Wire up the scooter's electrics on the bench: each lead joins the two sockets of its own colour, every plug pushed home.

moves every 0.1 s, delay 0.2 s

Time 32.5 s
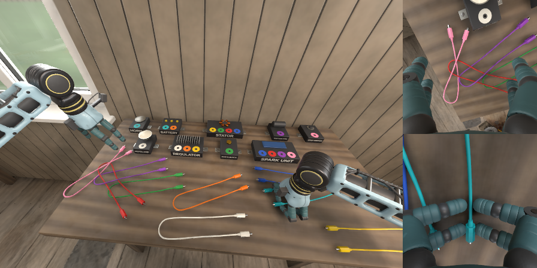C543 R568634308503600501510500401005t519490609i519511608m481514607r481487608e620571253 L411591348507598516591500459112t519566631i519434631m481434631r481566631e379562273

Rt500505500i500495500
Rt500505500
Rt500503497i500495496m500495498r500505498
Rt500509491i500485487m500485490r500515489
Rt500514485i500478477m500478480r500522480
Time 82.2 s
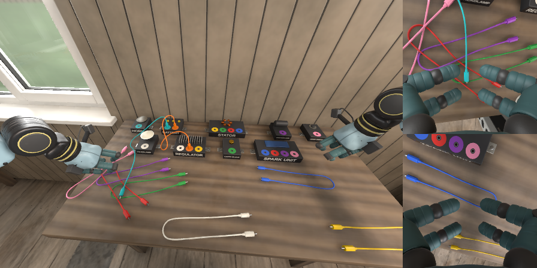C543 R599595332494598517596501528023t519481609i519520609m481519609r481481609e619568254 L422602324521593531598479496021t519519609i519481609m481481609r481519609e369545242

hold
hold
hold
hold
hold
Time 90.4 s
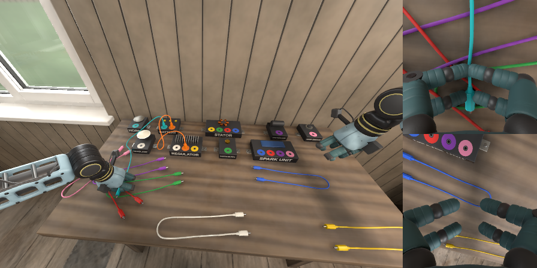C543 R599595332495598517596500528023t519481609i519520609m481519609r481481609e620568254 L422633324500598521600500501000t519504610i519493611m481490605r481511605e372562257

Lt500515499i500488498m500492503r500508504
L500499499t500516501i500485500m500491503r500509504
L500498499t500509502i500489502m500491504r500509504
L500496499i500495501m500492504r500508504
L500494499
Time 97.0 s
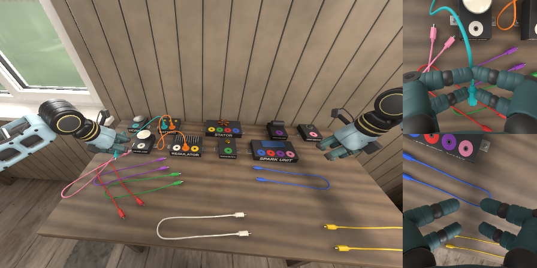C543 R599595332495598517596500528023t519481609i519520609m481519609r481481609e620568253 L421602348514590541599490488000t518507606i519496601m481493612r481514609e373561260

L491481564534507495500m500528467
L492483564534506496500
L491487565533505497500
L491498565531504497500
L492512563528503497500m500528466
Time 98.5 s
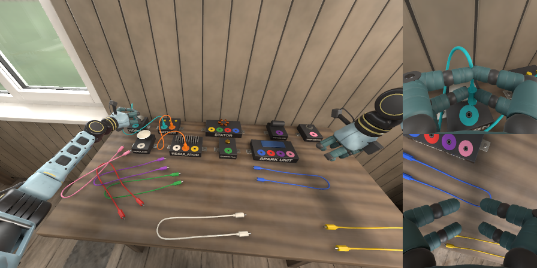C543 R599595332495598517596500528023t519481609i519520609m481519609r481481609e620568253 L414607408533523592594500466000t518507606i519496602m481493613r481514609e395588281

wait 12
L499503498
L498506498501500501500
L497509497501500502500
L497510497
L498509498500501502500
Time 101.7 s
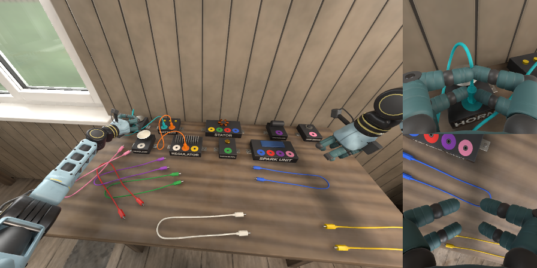C543 R599595332495598517596500528023t519481609i519520609m481519609r481481609e620568254 L412615407532522592594504466000t518507606i519496602m481492613r481513609e398593281

L500514498
hold
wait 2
L500509498500500500500t500489490i500511492m500526468r500476477
L500504499t500498497i500502500m500515483r500486489
L500501499t500508502i500489506m500496494r500500498
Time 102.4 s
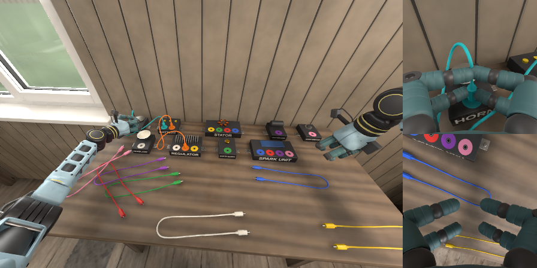C543 R599595333495598517596501528023t519481609i519520609m481519609r481481609e619568255 L411616407532522592594503466000t518507606i519496602m481492613r481513609e398594281

L500499499t500512503i500485507m500489496r500506500
L500498499t500513503i500483507m500488496r500507501
L499495498t500507502i500489504r500508502
L499496496i500496501m500496500r500505501
L498497494t500499500r500501500
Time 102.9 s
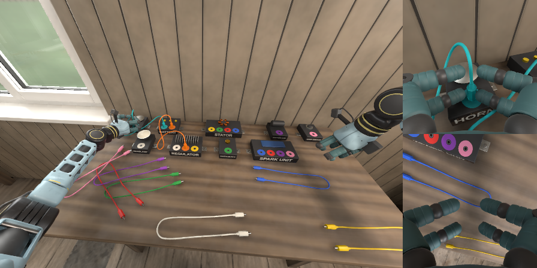C543 R599595332495598517596500528023t519481609i519520609m481519609r481481609e620568253 L412616406532523592594503466017t518517609i519485608m481484609r481516608e398593279

L497498491i500501500
L496496487
L493486481r500499500e477488483
L492474475
L491454469497500501500
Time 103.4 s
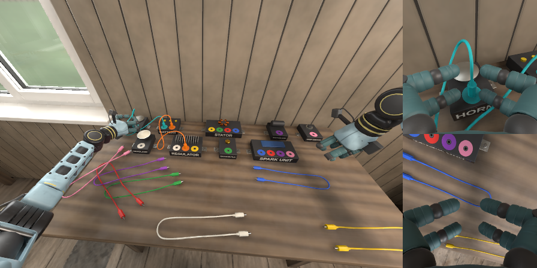C543 R599595332495598517596500528023t519481609i519520609m481519609r481481609e620568253 L411614403532522592594503467022t518519609i519481609m481480609r481520609e395593276

L494443463494501502500
L503447458491500503500
L516459455489500503500
L531474454487500504500
L546489452485500505500
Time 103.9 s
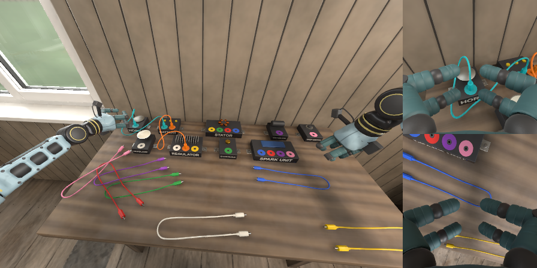C543 R599595332495598517596500528023t519481609i519520609m481519609r481481609e620568253 L409597391531528591594504466022t518519609i519481609m481480609r481519609e377572266

L557500451483500506500
L562506450482500507500
L563509450481500508500
L563510450479500508500
L563510450478500508500e519525535
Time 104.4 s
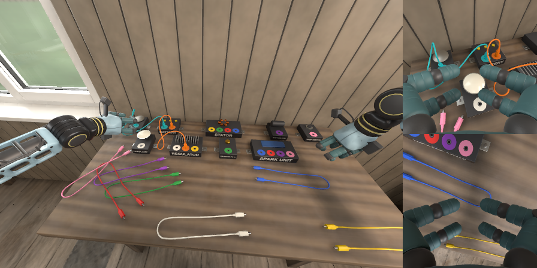C543 R599595332495598517596500528023t519481609i519520609m481519609r481481609e620568253 L428593370528550582594503466022t518519609i519481609m481480609r481519609e373563259

L563510450478500509500e526526544
L561509452481506513500
L556508456486517520500
L550507461490528526500
L544507465494537529500
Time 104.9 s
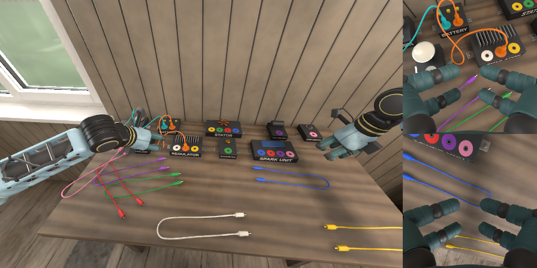C543 R599595332495598517596500528023t519481609i519520609m481519609r481481609e620568253 L455598349520575563593505464022t518519609i519481609m481480609r481519609e381572273

L539507467496542529500
L535507468497544528500
L531507469497546527500
L529507470497547526500e527493524
L527507471497548524500e526489522
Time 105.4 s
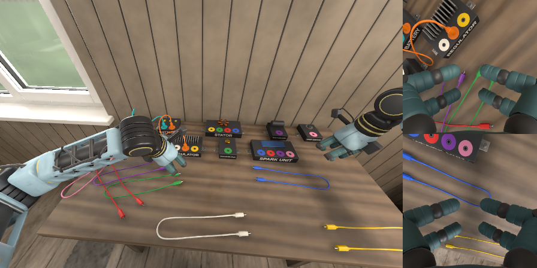C543 R599595332495598517596500528023t519481609i519520609m481519609r481481609e620568253 L474602334514588546555532423022t518519609i519481609m481480609r481519609e395575289

L524506471497549523500e525490519
L522506471497550521500
L520506471497551520500
L519505472497552519500
L517504473496552518500
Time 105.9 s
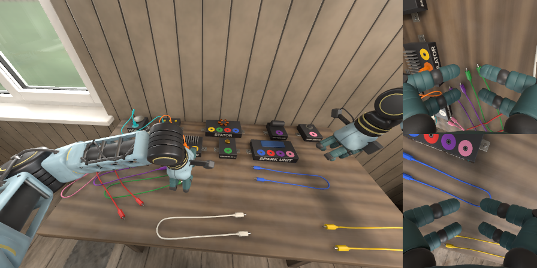C543 R599595332495598517596500528023t519481609i519520609m481519609r481481609e620568253 L485605321509594534477535409022t518519609i519481609m481480609r481519609e406572298

L516504474496552516500
L515504475496552515500
L514503476496553514500
L514502477495553513500
L514502478495553512500
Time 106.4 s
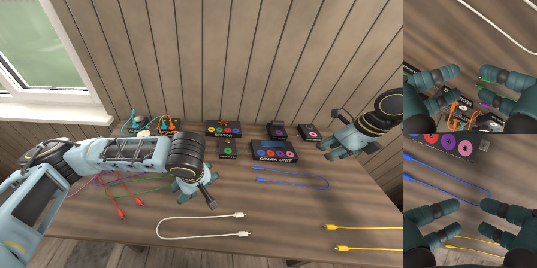C543 R599595332495598517596500528023t519481609i519520609m481519609r481481609e620568253 L493607309505597523413516454022t518519609i519481609m481480609r481519609e416569304

L515502480495553511500
L515503481495554509500e520491506
L516504482494554508500
L517506482494553507500
L519508482494553506500
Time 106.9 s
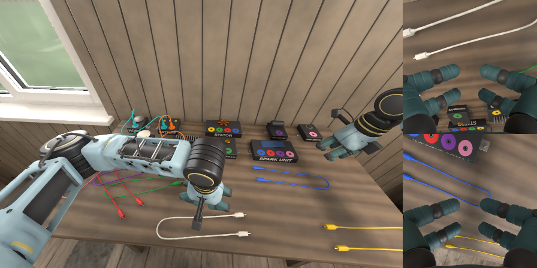C543 R599595332495598517596500528023t519481609i519520609m481519609r481481609e620568253 L500608300501599513405497531022t518519609i519481609m481480609r481519609e425566307

L521511482494552505500
L524515482493551504500
L526520481494546503500
L528526479495536502500
L527527479497524501500
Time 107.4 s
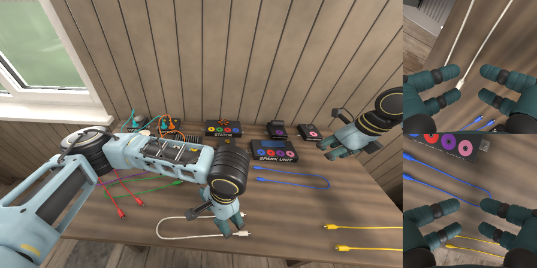C543 R599595332495598517596500528023t519481609i519520609m481519609r481481609e620568253 L509612293498600503456496590022t518519609i519481609m481480609r481519609e436565308

L523523481
L516516486500505499500
hold
L502503497
hold
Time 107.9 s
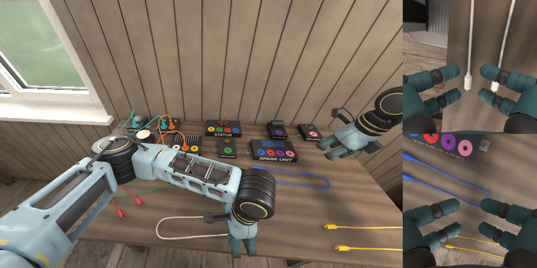C543 R599595332495598517596500528023t519481609i519520609m481519609r481481609e619568253 L520623285496600499490501599022t518519609i519481609m481480609r481519609e449570306

L499500499
hold
hold
L499503499500501500500
L499507500500502500500
L498513501501504500500
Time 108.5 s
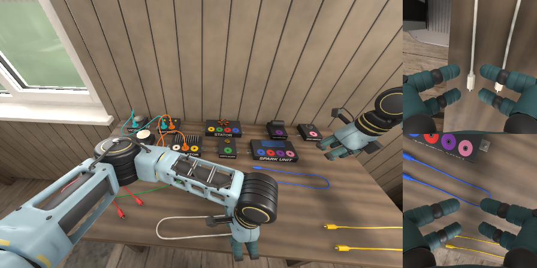C543 R599595332495598517596501528023t519481609i519520609m481519609r481481609e620568253 L521623284497600499490500599022t518519609i519481609m481480609r481519609e449570306

L498518501501504500500
L498521501501504500500
L499520500
L499516500
L499511499
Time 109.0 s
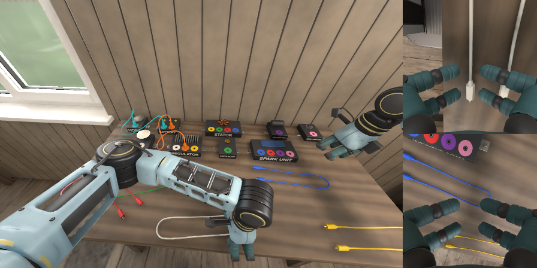C543 R599595332495598517596500528023t519481609i519520609m481519609r481481609e620568253 L521630285496600500495500600022t518519609i519481609m481480609r481519609e449572306

L499506499
Lm500500501
Lm500500502
hold
Lr500500502
Lm500500503
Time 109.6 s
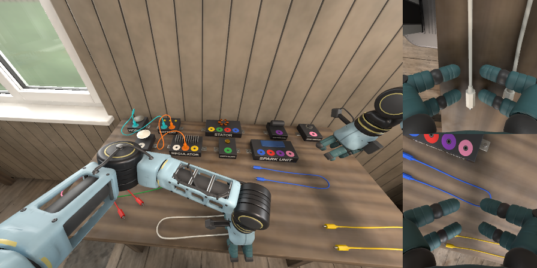C543 R599595332495598517596500528023t519481609i519520609m481519609r481481609e620568254 L521633285497600501496499600021t518519609i519481609m481481608r481519608e449574306

Lt500495501i500504501m500504502r500496502
Lt500495500r500496501
Lt500495500i500505500m500504501r500496501
Lt500495500i500505500m500504501r500496501
Lt500495500i500504500m500504501r500496501
Li500504501
Lt500496501i500504501m500498502r500502502
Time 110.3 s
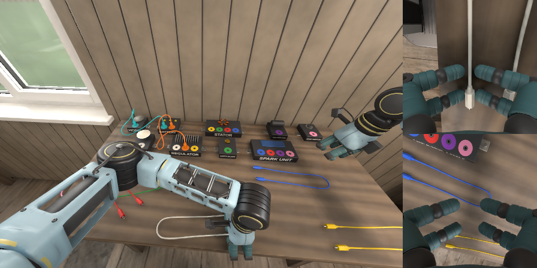C543 R599595332495598517596500528023t519481609i519520609m481519609r481481609e620568254 L521633285497600501496499600009t518512608i519487608m481486607r481514607e449574306

Lt500496501i500504501
Lt500496501i500504501
Lt500496501i500504501
Li500505500
Lt500495496i500509494m500508496r500492496
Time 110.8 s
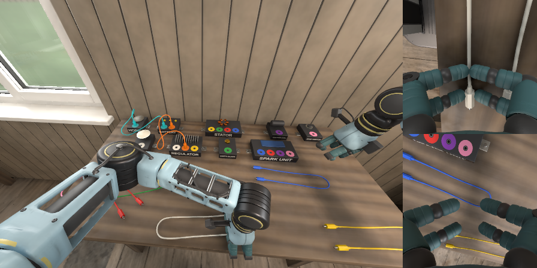C543 R599595332495598517596500528023t519481609i519520609m481519609r481481609e620568254 L521633285497600501496499600000t518506609i519491609m481487608r481514608e449574306

Lt500489490i500517484m500517487r500482487
Lt500484483i500523474m500523477r500476477
Lt500485485m500522479r500478479
Li500521477m500521480r500479480
hold
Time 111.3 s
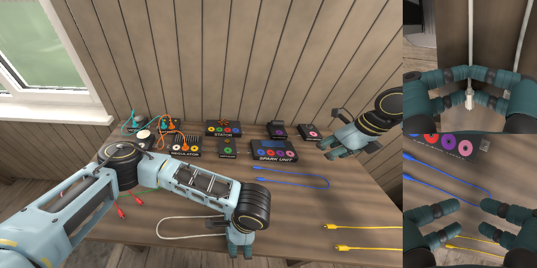C543 R599595332495598517596500528023t519481609i519520609m481519609r481481609e620568254 L521633285497600500496499600000t519505607i519494607m481489606r481511606e449574305

hold
L499494499500500500500
L499485499500499500500
L500472498502494499500
L499464498503486499500
L497458499506474497500
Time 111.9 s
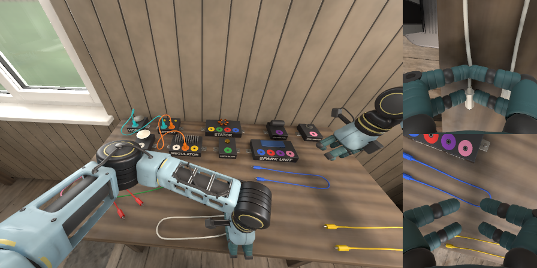C543 R599595332495598517596501528023t519481609i519520609m481519609r481481609e619568253 L521631285497600500495499600000t519505607i519494607m481489606r481511606e449573305

L494457503509464494500
L491461509511457492500
L488468515512453490500e486478506
L486478521511452488500e483477505
L485486524511451486500e477483505
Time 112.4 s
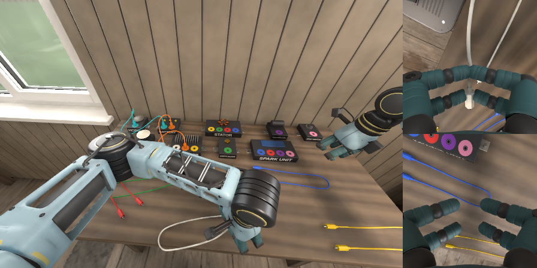C543 R599595332495598517596501528023t519481609i519520609m481519609r481481609e620568254 L519614287502599512451491587000t519505607i519494607m481489606r481511607e447567307

L485493526510451483500
L486496527509451481500
L487498527508452479500
L487498528508453477500
L488497528508453475500
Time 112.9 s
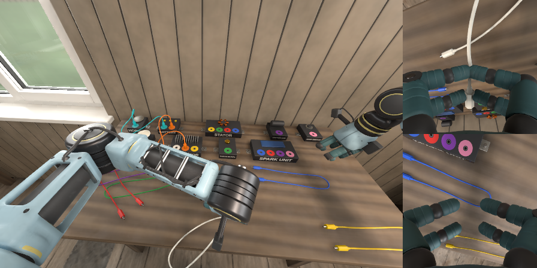C543 R599595332495598517596501528023t519481609i519520609m481519609r481481609e620568253 L513609298509595531404500530000t519505607i519495607m481489606r481511607e438563309

L488496529507454473500
L488496530506455471500
L487495531506456469500
L487494532505458467500
L486493532505459466500
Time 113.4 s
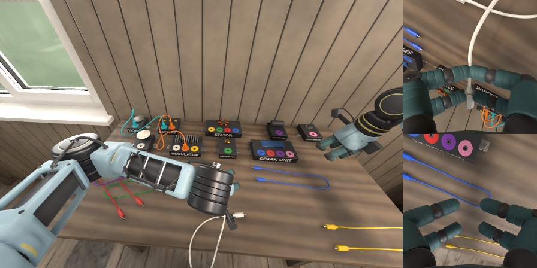C543 R599595332495598517596501528023t519481609i519520609m481519609r481481609e620568253 L509607312516585550414537464000t519504607i519495607m481489606r481511607e428569307

L485491532504461464500e473518487
L483491533504462462500e473519484
L482490533503464460500e472523480
L480490533502465459500e473526477
L477489534502467458500
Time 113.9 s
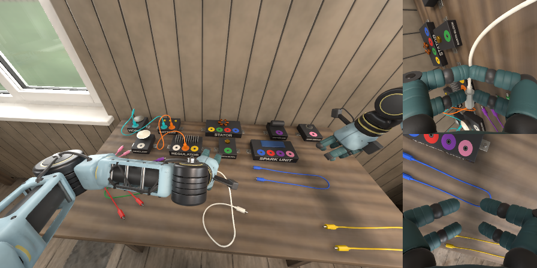C543 R599595332495598517596501528023t519481609i519520609m481519609r481481609e620568253 L503604327523571566478570432000t519504607i519495607m481489606r481511607e417578301

L475489534502469457500
L473489535502472456500
L472490535501474455500e472515471
L470491536501476454500e473512470
L468493537501479454500e475511469
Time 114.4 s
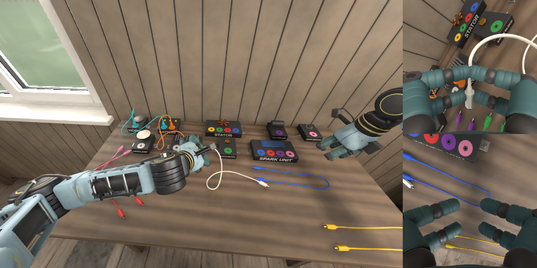C543 R599595332495598517596501528023t519481609i519520609m481519609r481481609e620568253 L493599342528553580554560441000t519504607i519495607m481489606r481511607e405588290

L465498539501482455500e478511468
L464504540502485457500t500486487e482512469
L465515540504490467500e488513472
L468524538507494479500e498520474
L475526530e505521479
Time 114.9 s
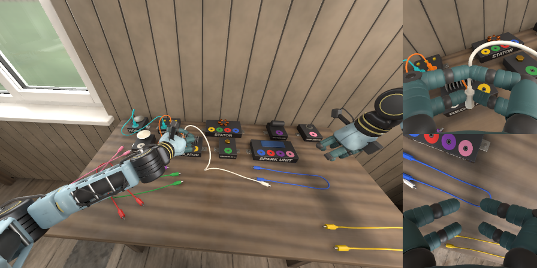C543 R599595332495598517596501528023t519481609i519520609m481519609r481481609e620568253 L479597360532532589593510464000t519504607i519495607m481489606r481511607e395592277

L483523520
L491515510
hold
hold
hold
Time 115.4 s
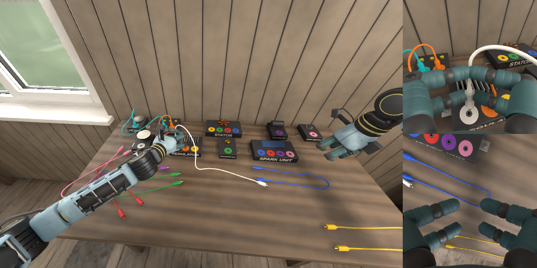C543 R599595332495598517596500528023t519481609i519520609m481519609r481481609e620568253 L471606370532523592594500467000t519504607i519495607m481489606r481511607e395599269

hold
hold
hold
hold
hold
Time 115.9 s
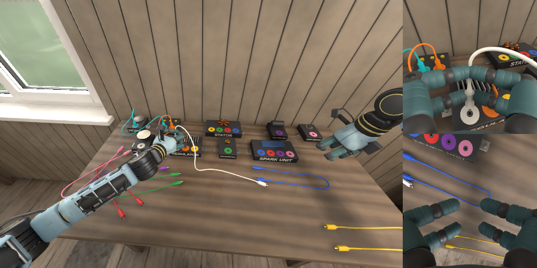C543 R599595332495598517596500528023t519481609i519520609m481519609r481481609e620568253 L471606370532523592594500467000t519504607i519495607m481489606r481511607e395599269

hold
hold
hold
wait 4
L500503500
L500507500e506508496
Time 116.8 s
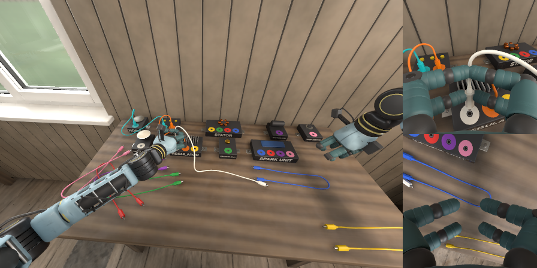C543 R599595332495598517596500528023t519481609i519520609m481519609r481481609e620568253 L471606370532523592594500467000t519504607i519495607m481489606r481511607e395599269

L500510501e508511494
L500511501501500500500e509512493
L500510500e507509494
L500509500e505507496
L499508500
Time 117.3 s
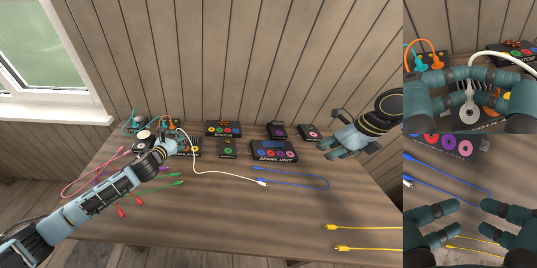C543 R599595332495598517596500528023t519481609i519520609m481519609r481481609e620568253 L471610371532522592594500467000t519504607i519495607m481489606r481511607e398602268

L500506501
L500504501
L500504500
L499504499
L498505498
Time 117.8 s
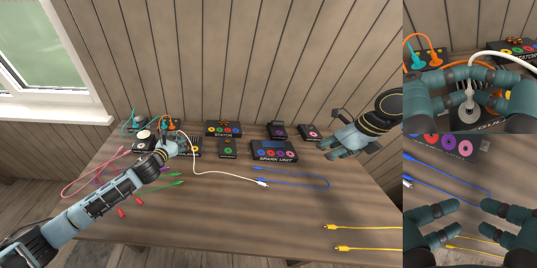C543 R599595332495598517596500528023t519481609i519520609m481519609r481481609e620568253 L471613372532522592594500467000t519504607i519495607m481489606r481511607e399604266

L498506496
L498507495
L498509494
L497511494e503507490
L498512495e505509489
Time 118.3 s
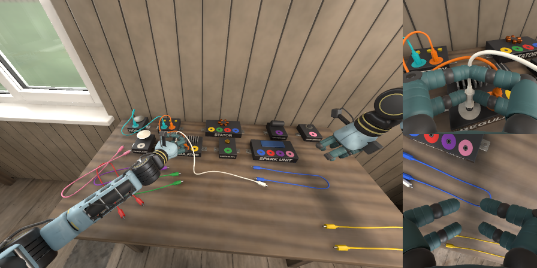C543 R599595332495598517596500528023t519481609i519520609m481519609r481481609e620568254 L471614371532522592594501467000t519504607i519495607m481489606r481511607e399605266

L498513496e507510489
L498512496e506508491
L498514497
hold
Li500520479m500520481r500481482
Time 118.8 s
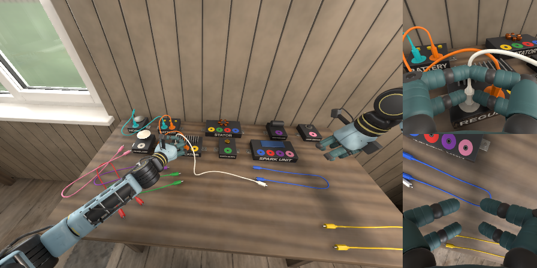C543 R599595333495598517596500528023t519481609i519520609m481519609r481481609e620568254 L470616370532521592594501467000t519504607i519495607m481489607r481510606e400607263

hold
Li500520478m500521480r500481481
hold
L499511500500500499500
hold
hold
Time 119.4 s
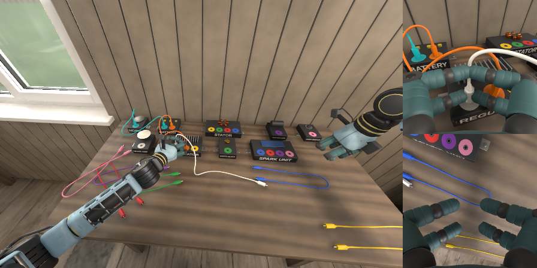C543 R599595333495598517596500528023t519481609i519520609m481519609r481481609e620568255 L470616370532522592594501467000t519504607i519495607m481490606r481510606e400607264

L499508500t500489491i500518483m500519485r500482485
L500504499500500500500t500504506i500503502m500505503r500496503
L500501499t500524515i500478515m500481516r500520516
L500499500501500500500t500533515i500469514m500472516r500529516
Lt500534510i500461511m500468513r500533513
L500496499t500520504i500476505m500479506r500521506
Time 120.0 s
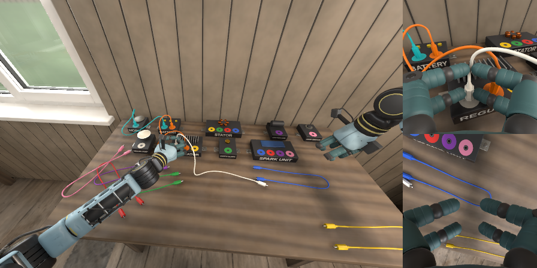C543 R599595333495598517596500528023t519481609i519520609m481519609r481481609e620568254 L470616369532523592594501467012t519516617i519488616m481483615r481516615e400606263

L501496495t500512502i500489502m500492502r500520505
L502496493t500508501i500499500m500499500r500520503
L502497491i500501500r500520502
L502497489r500521501
L502498488r500522500
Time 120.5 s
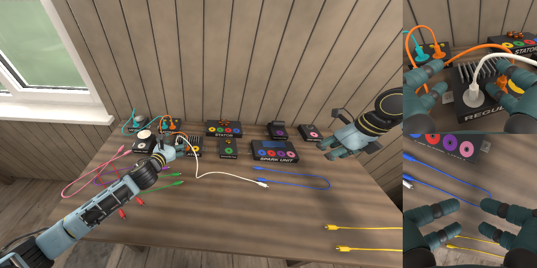C543 R599595332495598517596500528023t519481609i519520609m481519609r481481609e621568253 L469616368532522592594501467067t519542624i519459624m481459624r481532623e400606261

L501498488t500502499r500522499
L501499489r500522499
L501498489t500501499r500520499
L500498489r500505500
L498497487r500492500
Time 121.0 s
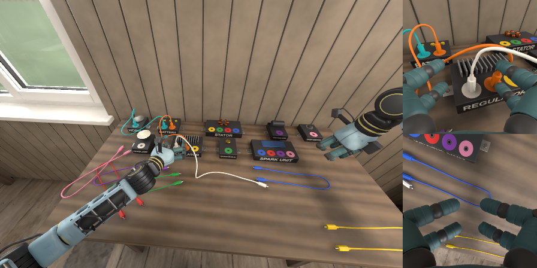C543 R599595332495598517596500528023t519481609i519520609m481519609r481481609e620568253 L468615364532522592594501467065t518541624i519459624m481460624r481550624e398606258

L498496487r500489500
L496498489t500500501r500490500
L496499492t500498500
L496499492t500497500e494496495
L496498490t500498500e494496495
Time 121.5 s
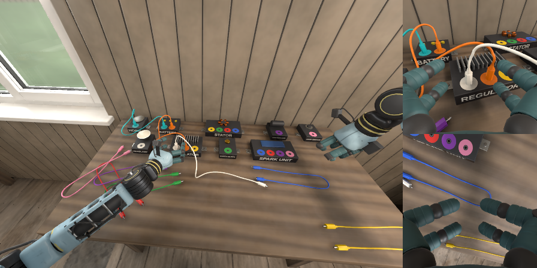C543 R599595332495598517596500528023t519481609i519520609m481519609r481481609e620568254 L467614360532522592594501467067t518543624i519459624m481460624r481542624e396606255

L497497489e494496495
L497498492
hold
hold
hold
